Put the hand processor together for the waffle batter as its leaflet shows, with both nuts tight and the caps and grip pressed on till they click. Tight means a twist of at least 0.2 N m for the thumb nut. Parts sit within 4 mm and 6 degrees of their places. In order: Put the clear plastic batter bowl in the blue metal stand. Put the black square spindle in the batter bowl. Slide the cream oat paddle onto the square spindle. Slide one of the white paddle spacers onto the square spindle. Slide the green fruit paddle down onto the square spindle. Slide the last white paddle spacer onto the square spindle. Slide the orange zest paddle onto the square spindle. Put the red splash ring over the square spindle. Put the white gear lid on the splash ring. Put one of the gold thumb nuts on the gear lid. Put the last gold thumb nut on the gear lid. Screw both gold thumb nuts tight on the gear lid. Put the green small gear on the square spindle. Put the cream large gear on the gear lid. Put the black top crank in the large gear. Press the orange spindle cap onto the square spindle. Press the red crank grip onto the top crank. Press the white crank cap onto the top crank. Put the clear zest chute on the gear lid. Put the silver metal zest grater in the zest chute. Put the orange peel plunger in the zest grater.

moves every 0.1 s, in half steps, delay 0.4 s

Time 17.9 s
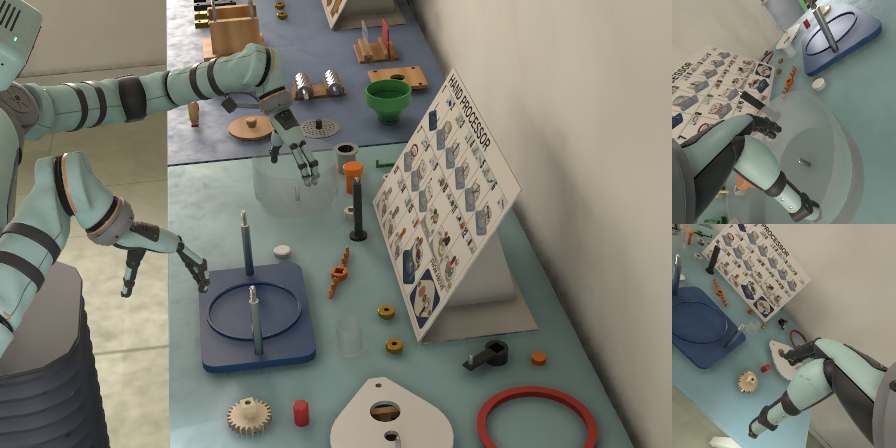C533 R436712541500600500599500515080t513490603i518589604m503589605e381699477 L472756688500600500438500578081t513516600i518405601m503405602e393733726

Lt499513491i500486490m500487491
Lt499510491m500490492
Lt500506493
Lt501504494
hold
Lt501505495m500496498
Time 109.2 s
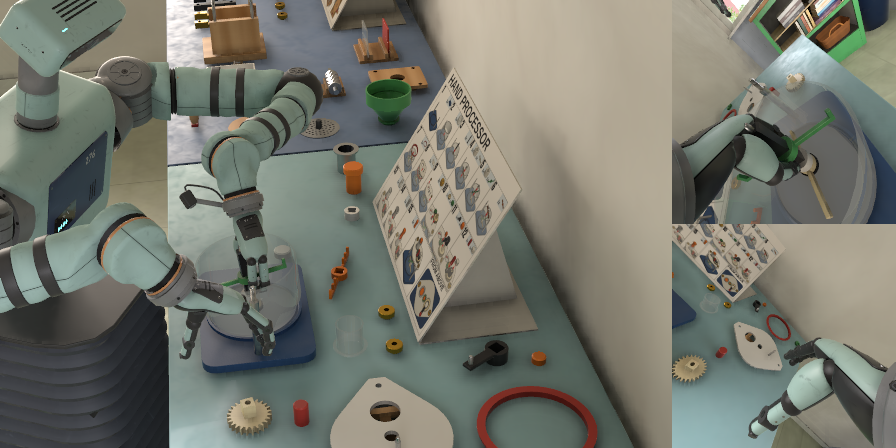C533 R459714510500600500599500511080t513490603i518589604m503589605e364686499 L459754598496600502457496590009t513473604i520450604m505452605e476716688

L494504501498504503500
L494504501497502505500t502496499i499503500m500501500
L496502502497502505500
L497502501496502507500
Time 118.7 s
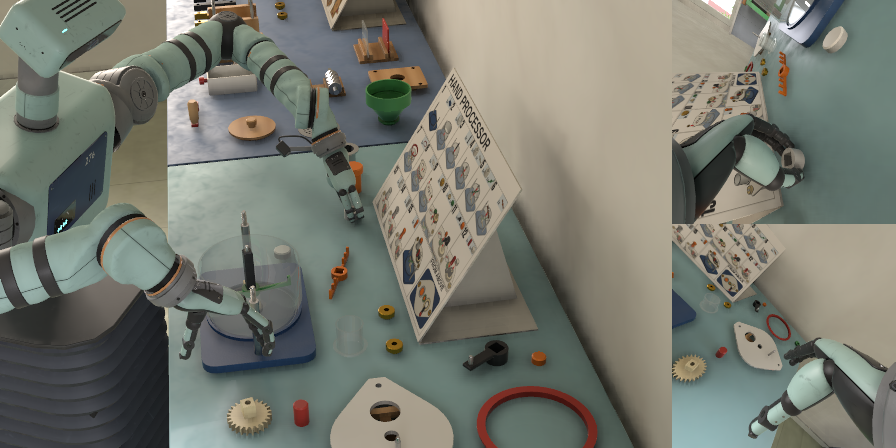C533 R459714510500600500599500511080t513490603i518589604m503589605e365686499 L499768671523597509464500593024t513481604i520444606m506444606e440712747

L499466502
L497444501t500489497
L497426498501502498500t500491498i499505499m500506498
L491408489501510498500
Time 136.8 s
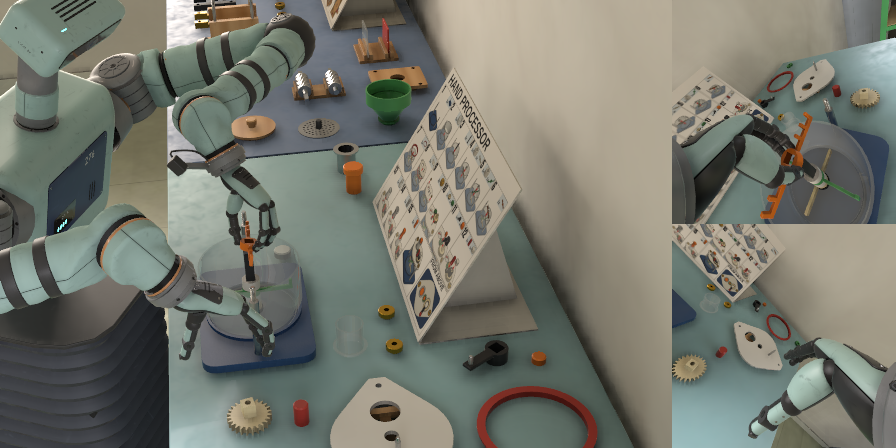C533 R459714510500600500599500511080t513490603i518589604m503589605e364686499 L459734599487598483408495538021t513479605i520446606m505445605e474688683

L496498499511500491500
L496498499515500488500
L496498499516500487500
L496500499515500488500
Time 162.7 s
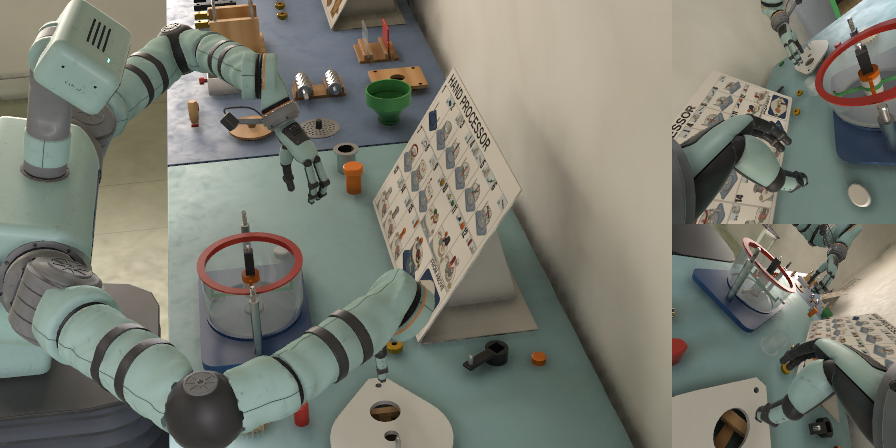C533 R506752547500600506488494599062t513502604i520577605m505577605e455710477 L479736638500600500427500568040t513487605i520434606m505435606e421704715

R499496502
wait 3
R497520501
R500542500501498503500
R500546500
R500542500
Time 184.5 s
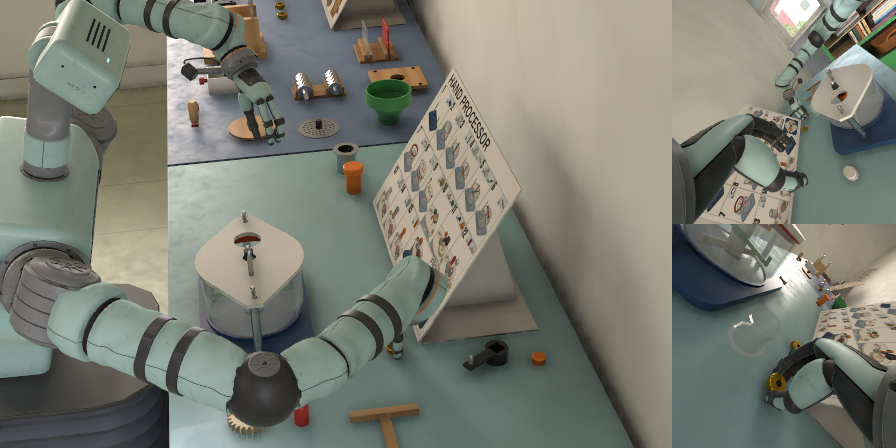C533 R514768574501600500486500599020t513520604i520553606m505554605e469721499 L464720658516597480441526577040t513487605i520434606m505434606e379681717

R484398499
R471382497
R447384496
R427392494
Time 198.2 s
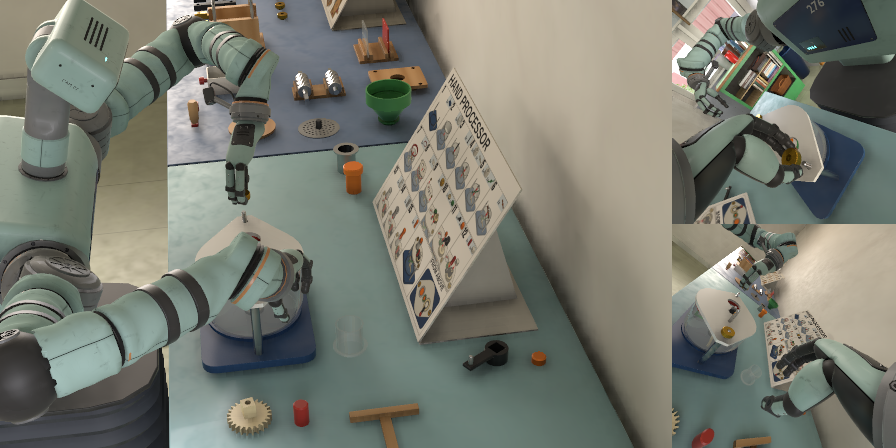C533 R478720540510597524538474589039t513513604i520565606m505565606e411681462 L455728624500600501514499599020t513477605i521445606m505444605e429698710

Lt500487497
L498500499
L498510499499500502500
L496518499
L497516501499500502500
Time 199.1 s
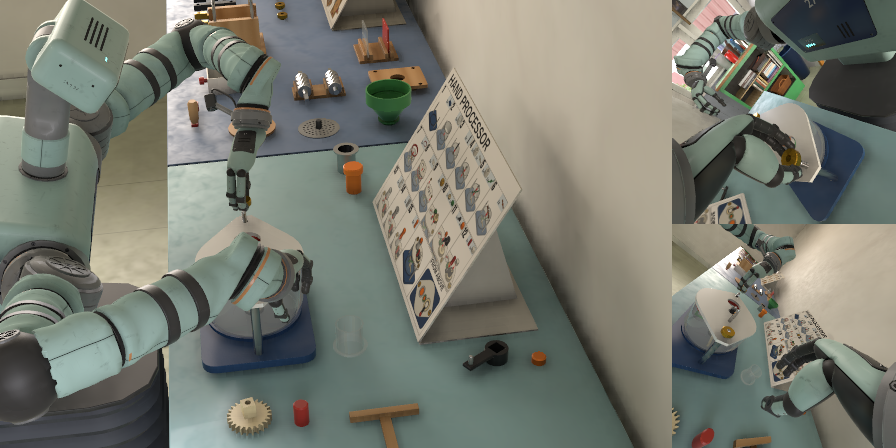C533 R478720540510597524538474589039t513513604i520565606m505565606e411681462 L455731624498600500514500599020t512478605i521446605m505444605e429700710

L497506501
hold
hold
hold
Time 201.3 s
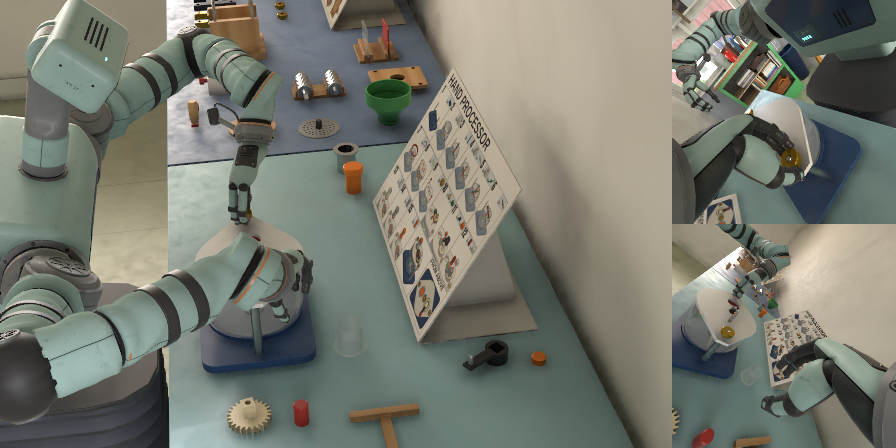C533 R478720540510597524538474589039t513513604i520565606m505565606e411681462 L455737623497600499514501599025t513481605i520443605m505443605e429703710

hold
hold
hold
hold
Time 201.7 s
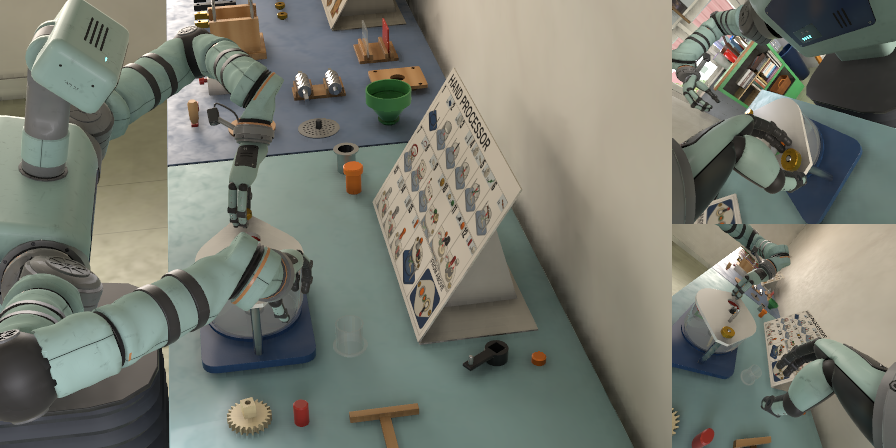C533 R478720540510597524538474589039t513513604i520565606m505565606e411681462 L455737623497600499514501599039t513487604i520435605m505435606e429703710

L499494502
L499486502
L497474501
L497460501
L497450501
L497454501
L497464501
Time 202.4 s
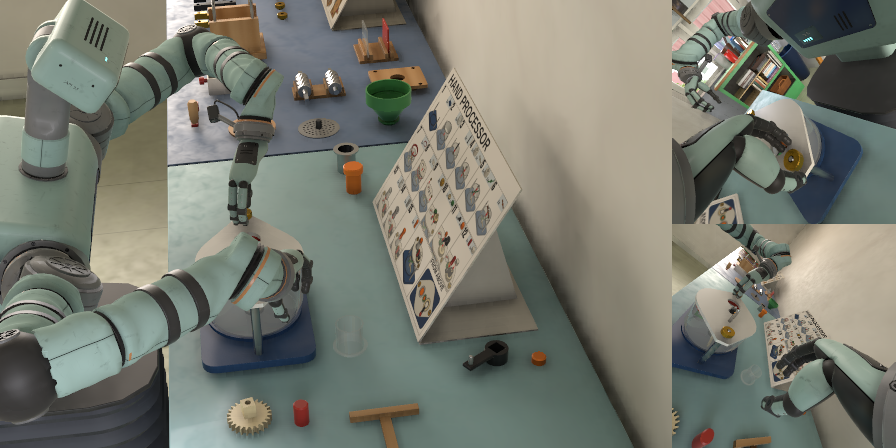C533 R478720540510597524538474589039t513513604i520565606m505565606e411681462 L455734623497600499514501599039t513487604i520435605m505435606e429702710

L497480501
hold
hold
R497498501
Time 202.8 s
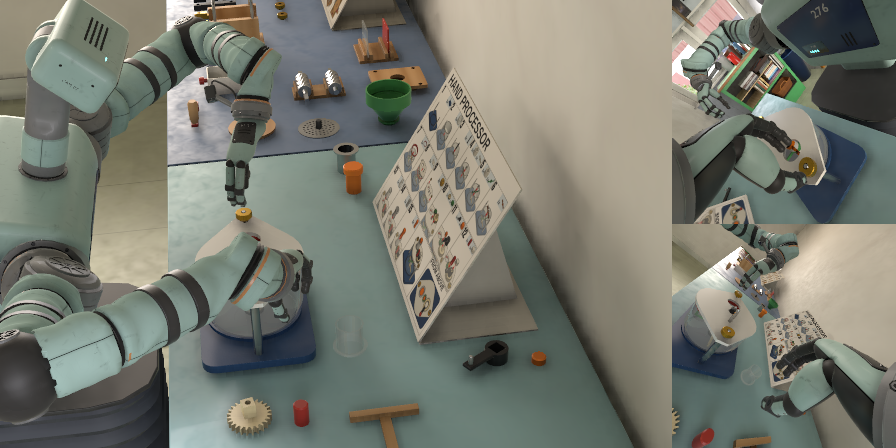C533 R478720540510597524538474589039t513513604i520565606m505565606e411681462 L455725623497600499514501599039t513487604i520435605m505435606e429697709

L500498500
hold
Re508498498 Le496494499
R497498501e509492497 L497498501e493488500
R497498501e511486498 Le493490500
Re511486498 Le494492498
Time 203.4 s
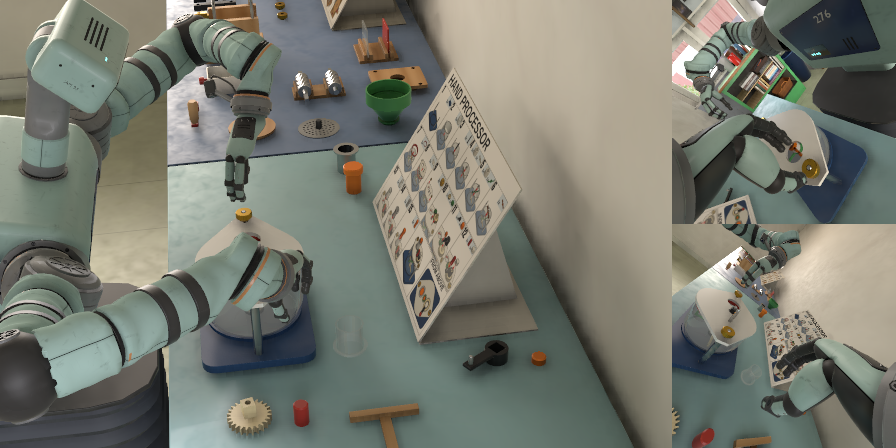C533 R478720540510597524538474589039t513513604i520565606m505565606e411681462 L455725623497600499514501599039t513487604i520435605m505435606e430697709

Re511484498 L499500502e494490498
Re510480500 Le492488497
R497500501e511480498 Le492486497
Re511480498 Le491484496
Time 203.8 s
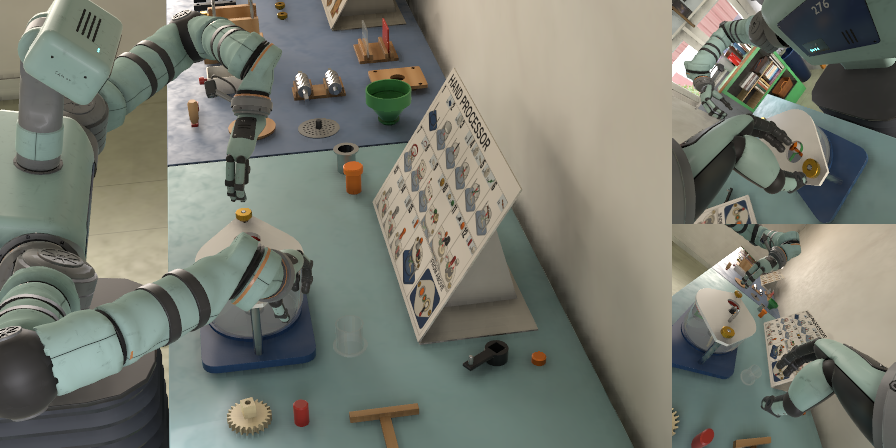C533 R478720540510597524538474589039t513513604i520565606m505565606e412678461 L455724623497600499514501599039t513487604i520435605m505435606e428694709

Re513478499 Le491484496
R498498499e514478497 Le489482495
Re513478499 L497500501e489480495
Re513478499 Le489482495
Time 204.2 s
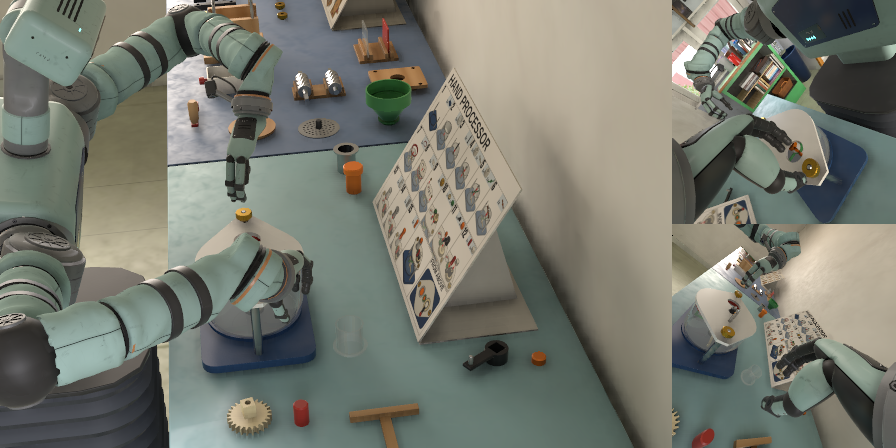C533 R478720541510597524538474589039t513513604i520565606m505565606e413673460 L455725623497600499514501599039t513487604i520435605m505435606e426691708

Re514478500 Le490482493
Re512478501 Le490480493
Re512480501 Le490482493
Re511480502 Le490482493
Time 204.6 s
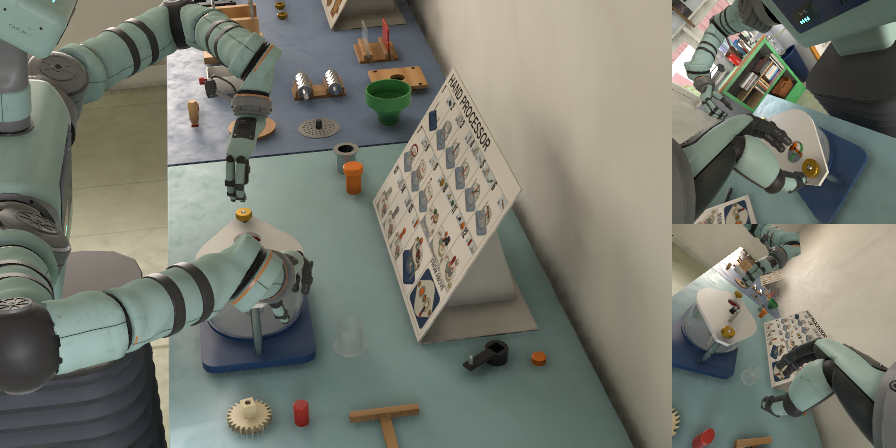C533 R478720540510597524538474589039t513513604i520565606m505565606e415668460 L455725623497600499514501599039t513487604i520435605m505435606e424686708

Re511480502 Le490482493
Re511480502 Le490480493
Re509480504 L497496501e491480492
Re509482504 Le490482493
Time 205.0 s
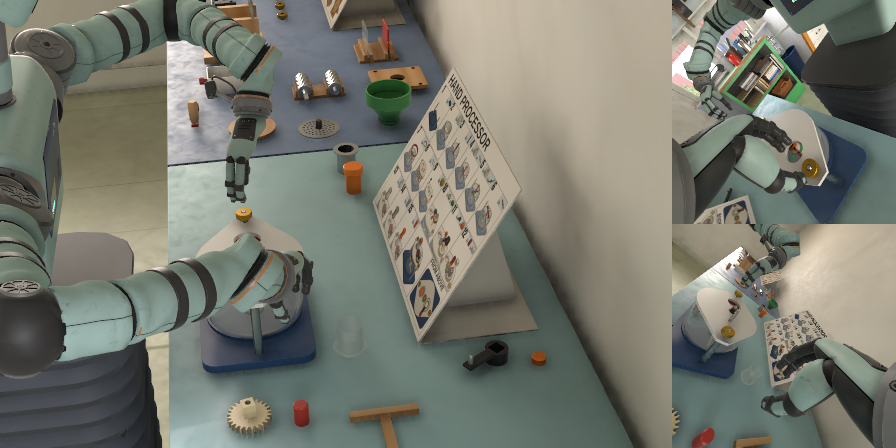C533 R478720540510597524538474589039t513513604i520565606m505565606e417662460 L455725623497600499514501599039t513487604i520435605m505435606e421682706

R497496501e509484504 Le493484493
Re507484504 Le493484493
Re507486504 Le494486494
Re507488504 Le494486494
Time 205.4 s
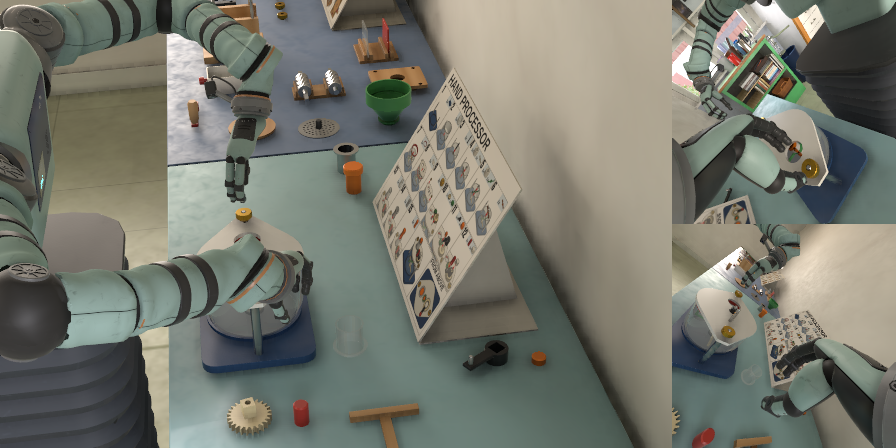C533 R478720540510597524538474589039t513513604i520565606m505565606e418659460 L455725623497600499514501599039t513487604i520435605m505435606e420678705

Re505490503 Le494488494
Re505490503 L497494501e494486494
R497496501e505492503 Le496490495
Re503492502 Le498492496
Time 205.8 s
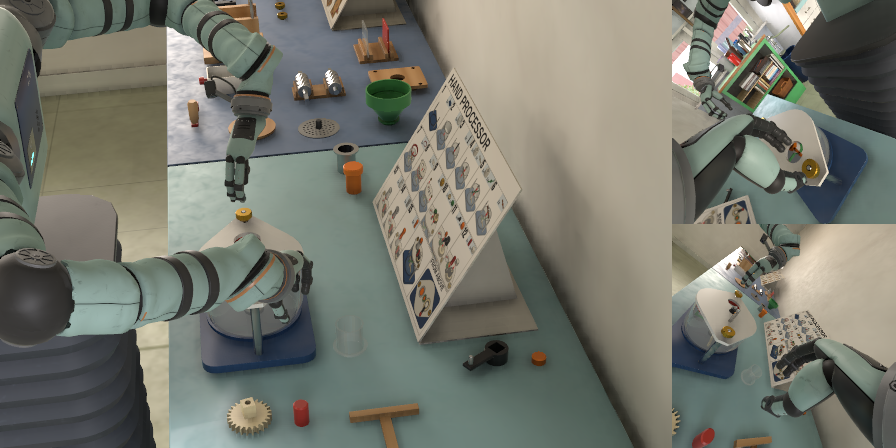C533 R478720540510597524538474589039t513513604i520565606m505565606e420655461 L455725623497600499514501599039t513487604i520435605m505435606e418674703

Re503496502 Le498494496
R497494501
R497494501
Re503498502 Le500496500
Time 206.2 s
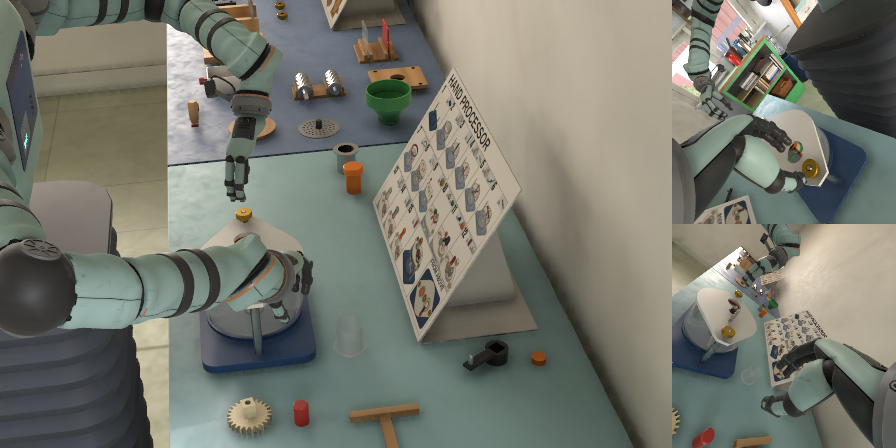C533 R478720540510597524538474589039t513513604i520565606m505565606e420653462 L455725623497600499514501599039t513487604i520435605m505435606e417672702

hold
hold
hold
hold
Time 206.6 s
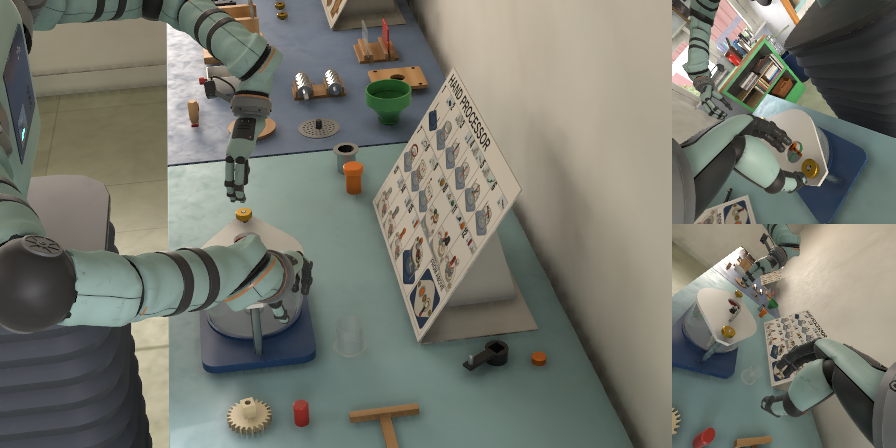C533 R478720540510597524538474589039t513513604i520565606m505565606e420652462 L455725623497600499514501599039t513487604i520435605m505435606e416671702

B498500500
B490500500
B477500500
B469499499
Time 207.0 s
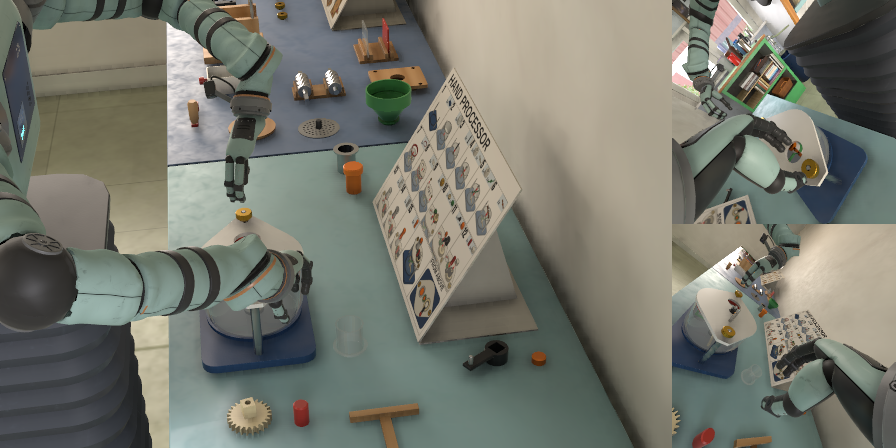C533 R478720540510597524538474589039t513513604i520565606m505565606e421652462 L455725623497600499514501599039t513487604i520435605m505435606e416671702

B472499499
B484500500
hold
hold
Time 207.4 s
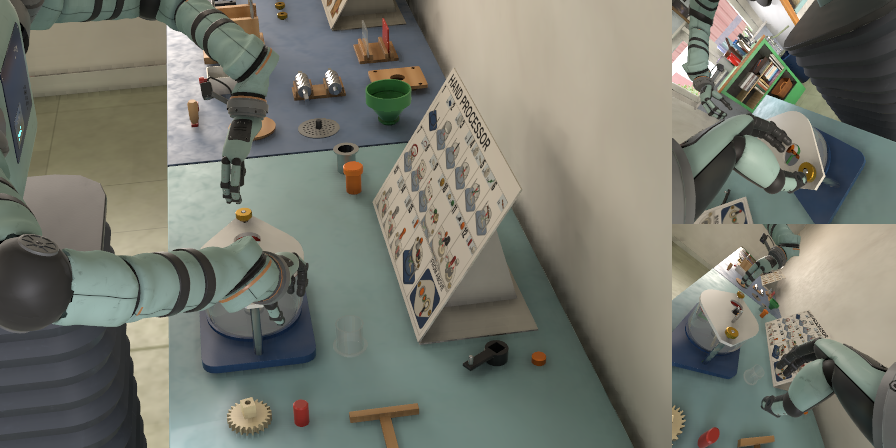C533 R473721540510597524538474589039t513513604i520565606m505565606e411651460 L450725623497600499514501599039t513487604i520435605m505435606e408670701

hold
hold
hold
hold
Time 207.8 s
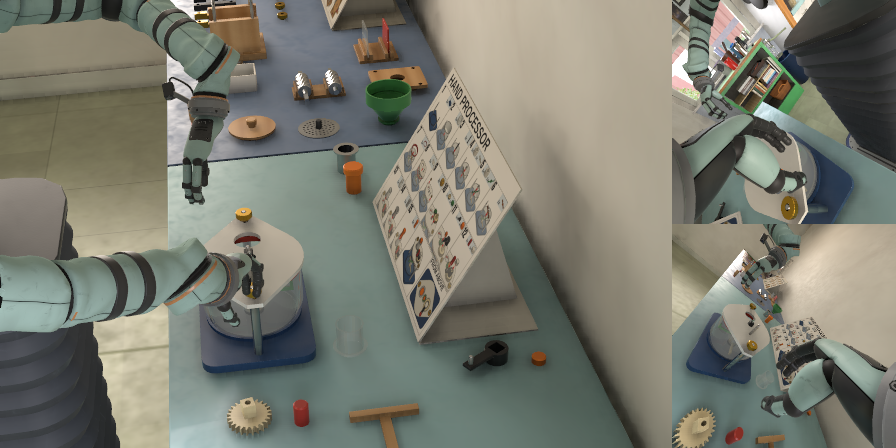C533 R462719538512596524538474589039t513513604i520565606m505565606e408652460 L439723621499600500514501599039t513487604i520435605m505435606e404671700

hold
hold
hold
R504500519493488503500 L517500504500490500500
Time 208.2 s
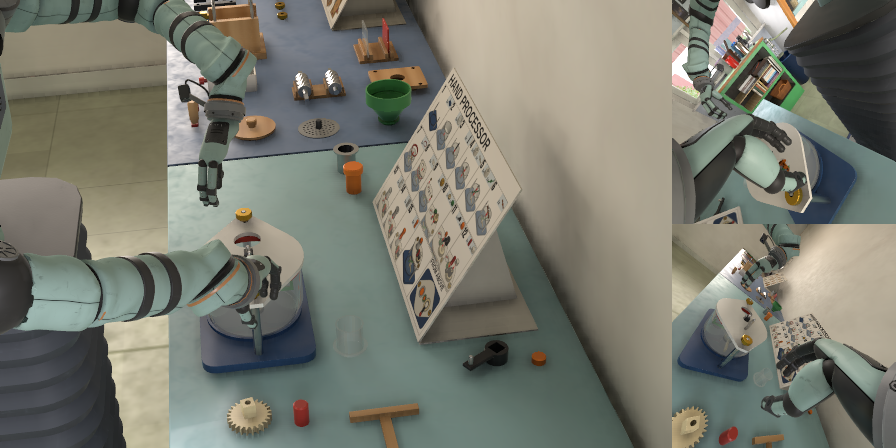C533 R466720539510597524538474589039t513513604i520565606m505565606e408652460 L443725622497600499514501599039t513487604i520435605m505435606e404670700

R495498543488476504500 L527498506501480498500
R490496575485462504500 L542500509499472497500
R489500606479452505500 L553504511501466496500
R489510616476450503500e602516595 L545510511502472497500
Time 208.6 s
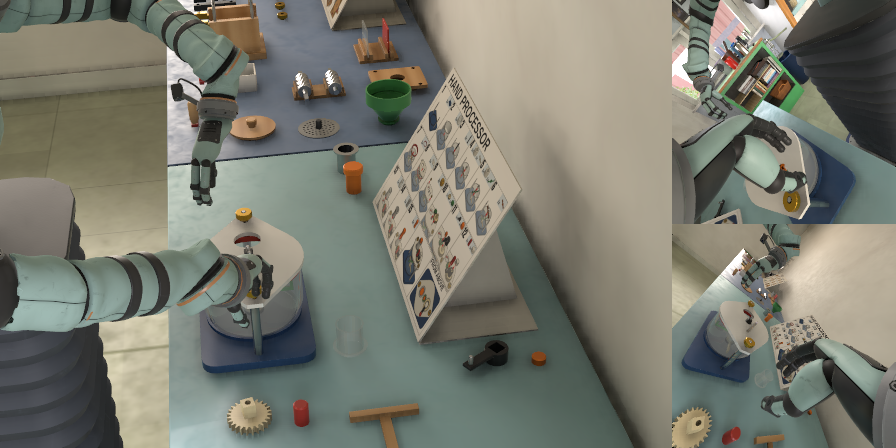C533 R465720539510597523537475589039t513513604i520565606m505565606e410652461 L443725621497600499513501599039t513487604i520435605m505435606e404671700

R492518608476454500500e592510603 L530516509501480498500
R492526577483466500500 L512510503
R494528542491478499500 L500500500
R494516515497490498500
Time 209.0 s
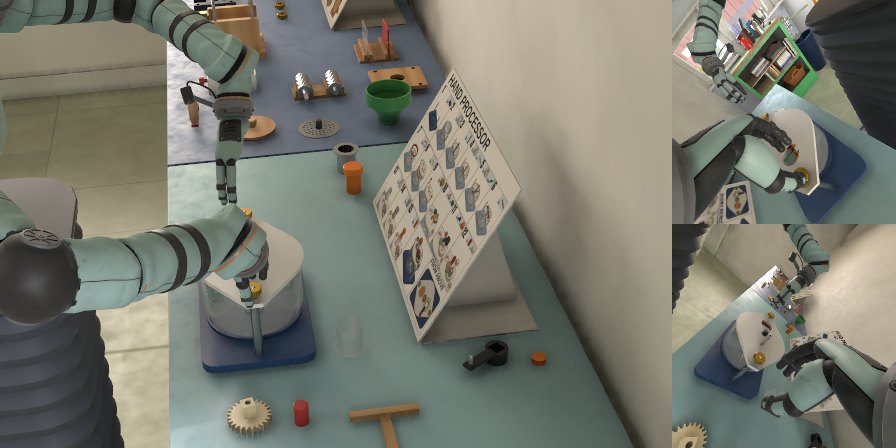C533 R464721557501599511508489599039t513513604i520565606m505565606e428655476 L453726623499600500491500600039t513487604i520435605m505435606e405671699

hold
hold
R497498501500500500500
R499498502
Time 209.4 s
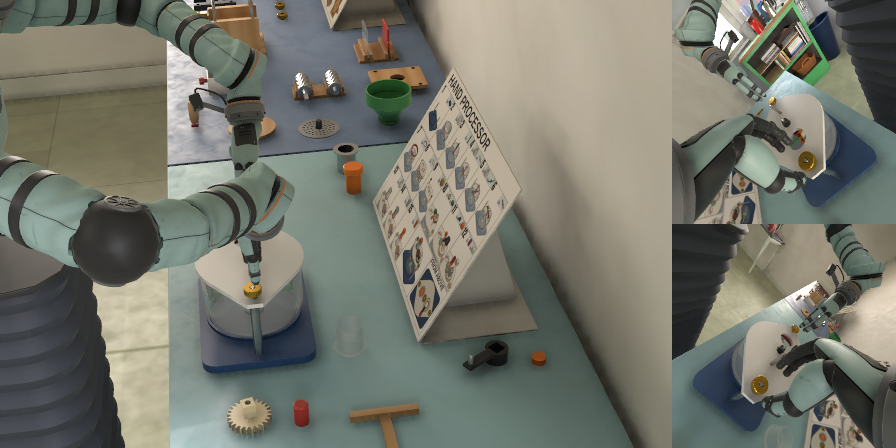C533 R463727571499600500485500599039t513513604i520565606m505565606e436658488 L457728624499600500485500599039t513487604i520435605m505435606e405672698

R499500502 L499500502
R496516499 L496516499499498497500
R491532499501500498500 L491532499
R493534500 L491534499
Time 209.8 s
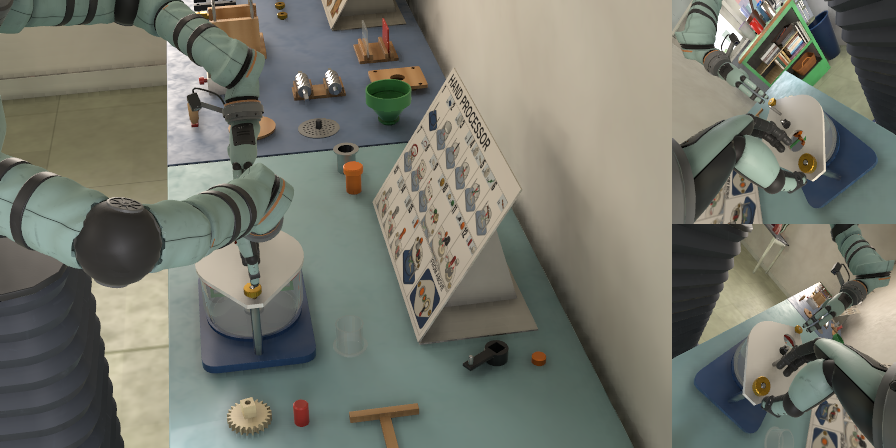C533 R462728571499600500484500599039t513513604i520565606m505565606e437659489 L456728624499600500485500599039t513487604i520435605m505435606e405672698

R496530499 L496530499
R498518499 L498518499
hold
hold
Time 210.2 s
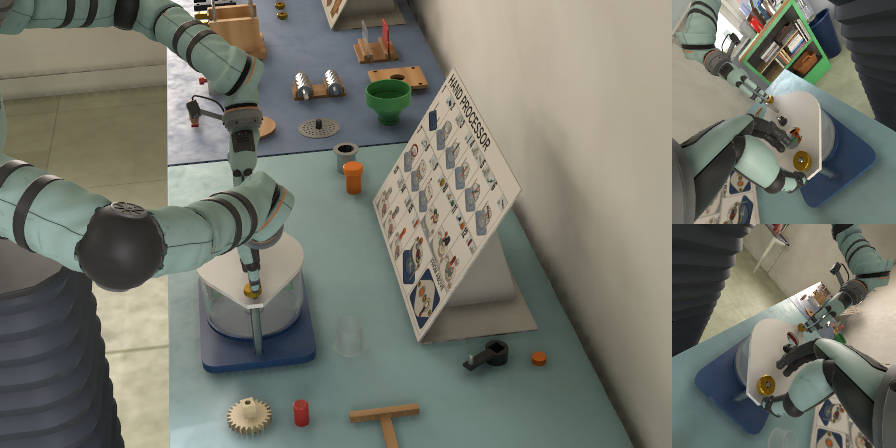C533 R462733571500600500484500599039t513513604i520565606m505565606e436663489 L456733624500600500484500599039t513487604i520435605m505435606e404676698

hold
hold
hold
R498496499
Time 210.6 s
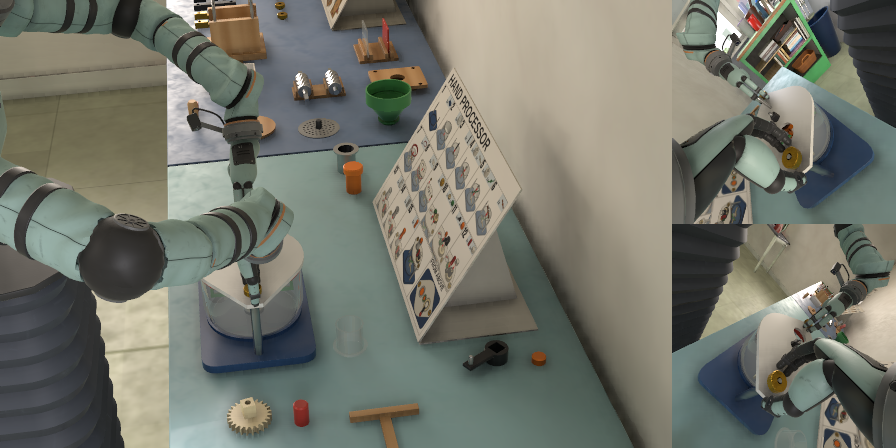C533 R462737571500600500484500599039t513513604i520565606m505565606e436665490 L456737624500600500484500599039t513487604i520435605m505435606e404677697

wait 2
Rt500503500i500496500m500497500 Lt500497500i500503500m500503500
Rt500506500i500494500m500494500 Lt500495500i500505500m500505500
Ri500493500 Lt500495500i500505500m500506500
Rt500505500i500493500m501494500 Lt500496500i500505500m500506500
Rt500504500i500493500m501494500 Lt500496500i500505500m500506500
Rt500504500i500498499m500494499 Li500505500m500506500
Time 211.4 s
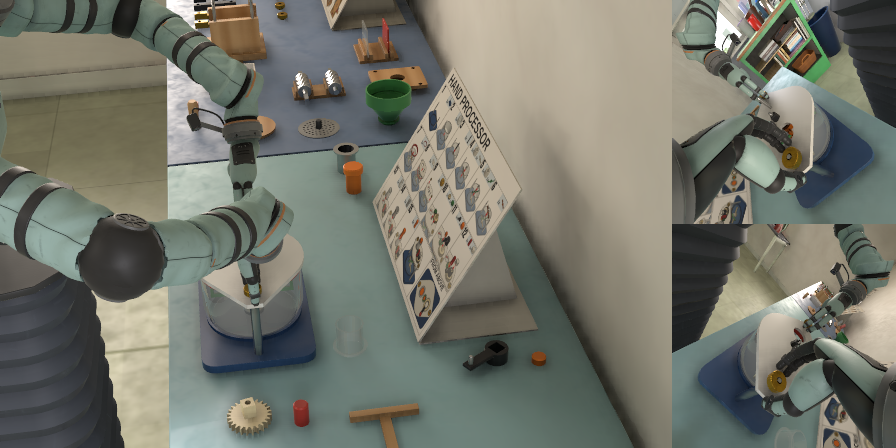C533 R462737571500600500484500599034t513516605i520562606m505562606e436665489 L456737624500600500484500599034t513484604i520438605m505438606e404677697

Rt500504500m500500499 Lt500497500i500501500m500503500
Rt500505500i499499499 Lt500496500m500500499
Rt500502499i499495499m500496499 Lt499500500i499502500m500503499
Rt500506498i499492499m500492498 Lt500496499i499505499m500505498
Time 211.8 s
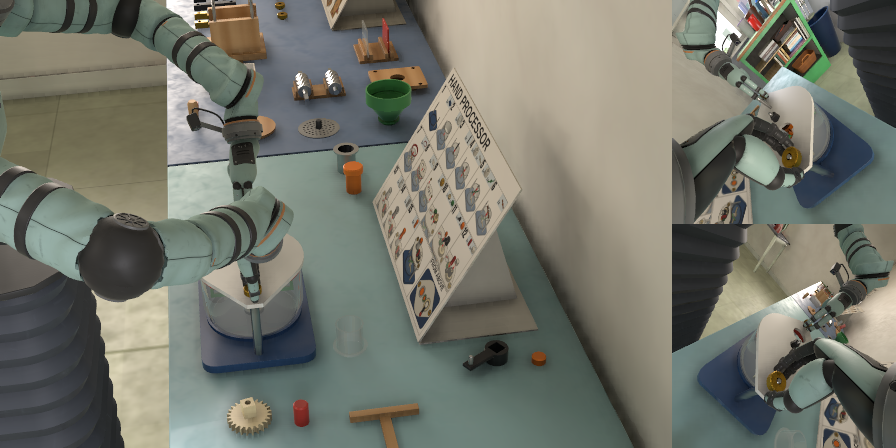C533 R462736571500600500484500599023t513521605i521557606m506557606e436665490 L456737624500600500484500599024t513480604i521443606m505444606e404677697

Rt501507498 Lt501491497i499508498m500508497
Rt501509497i499492498m499492497 Lt501487497i499508498m499509497
R498496496500504500500t501511497 L497496501500506500500i499508498
R498498496498532499500t501512497i498491498 L497496501500532500500
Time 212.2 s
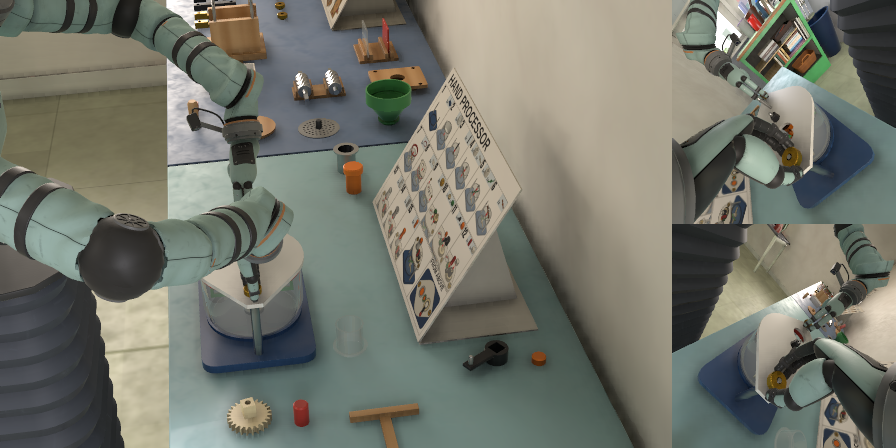C533 R462737571500600500484500599021t513523604i520557606m506557606e436665489 L456737624500600500484500599022t513479604i520443606m506444606e404677697

R498498496498562499500m500492497 L497496501501560498500
R498498496500574500500e496476488 L497496501501574498500
R496498499500574500500i499490497e478536478 L498498499500576500500
R497498498500578500500e466574475 L498498499502578501500
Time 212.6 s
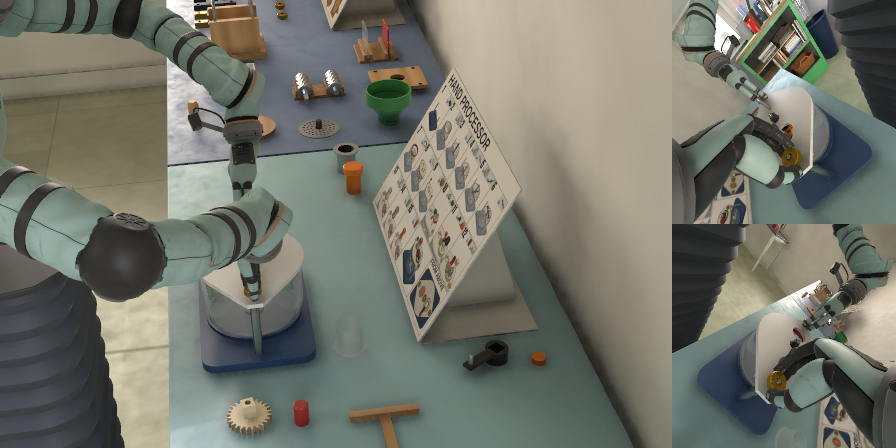C533 R462737571500600500489500599020t513523604i521556606m505556605e436665489 L456737624500600500489501599020t513477604i520444606m505445606e404677697

R498498496501588498500 L497496501502586501500
R498498496499598497500 L497496501502596501500
R498498499499602497500 L499498502501600498500
R498498499499604497500 L499498502501600498500t501492498i499506499m501506498
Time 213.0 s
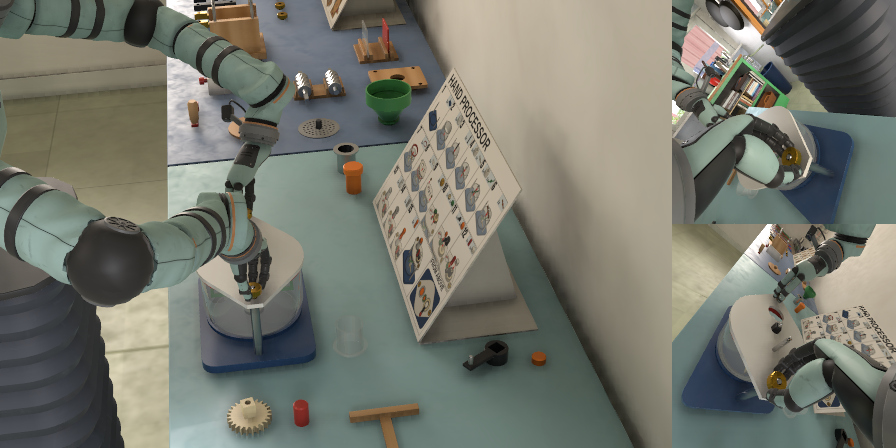C533 R462737571499600499549501587020t512523604i521556606m505556605e432668484 L456737624500600499550501587020t513477604i520444606m504445606e414678686

R498498499499604497500 L499496502503600499500i499506498
R500498500498602499500e505562578 L499496502503600499500t500493498
R500498500498570499500 L501498503503570499500
R499496502498528496500t499513496i498493498m500495499 L501498503503528499500t501491498
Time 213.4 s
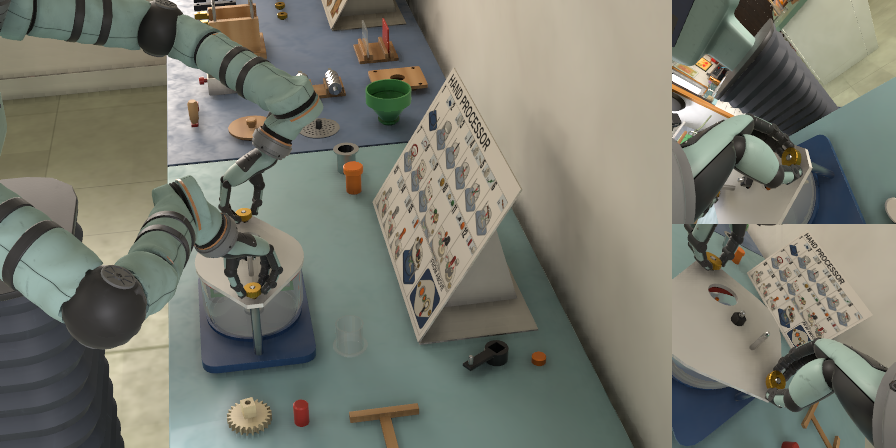C533 R462737571499600500596501529020t514523604i521556606m505555605e430683490 L455737623500600498596501529020t513478604i520444606m505445606e423676671

Rt499512497m500497499 Lt502490497m500507497
R498498499m500496499 Lt502488497i499507498m500508497
Rt500511498i499495499m500496499 Lt502489497i499506498m500507497
R498498499500498500500t500505499i499498499m500498499 L499496502500496500500t501495499i500503499m500503499
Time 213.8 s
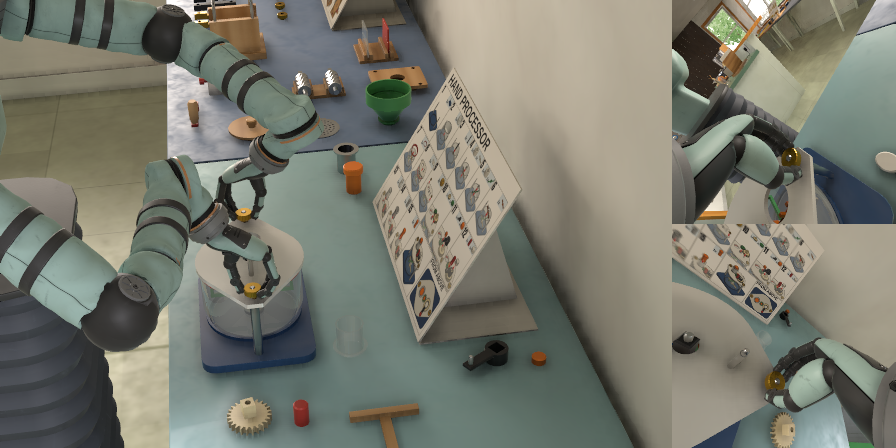C533 R462737571500600500598500478020t513522604i521555605m505554605e430692502 L455737623499600499598501478020t512478604i520445605m505445606e427674662

R498498499499492502500t500500499i500501500m500501500 L499496502500490500500t500501500i500499500m500500501
R498498499499462502500t500499500 L499496502501460498500t500501500i500499500m500499500
R498498499500420500500t500499500i500501500m500502500 L499498502501418498500t500502500i500498500m500499500
R498498499500396500500t500498500i500502500m500503500e497432423 L497498501498396499500t500503500i500498500m500499499
R497496501502390501500t500497500i500504500m500504500 L497498501498390499500t500504500i500496500m500497499
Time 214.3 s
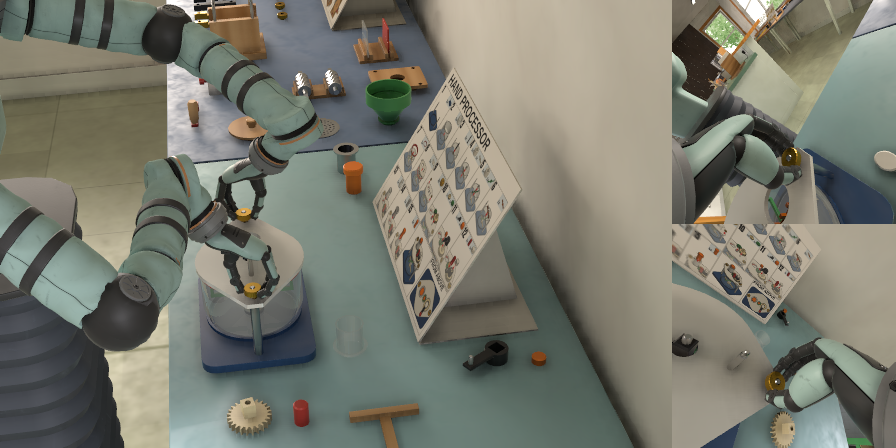C533 R462737571500600500598500479021t513521605i521556605m505554605e430692501 L455737623499600499598501479021t512478604i520444605m505444606e427674662

R494494501502390501500t500494500i500509500m500508500 L496496502500388500500t501506500i500494500m500491499
R494496501502390501500i499506500 L498498503500388500500m500493499
R497494501504398501500e528412497 L499496502498398499500m500496500e450506575
R500492500504412501500t500499500 L497496501497412498500
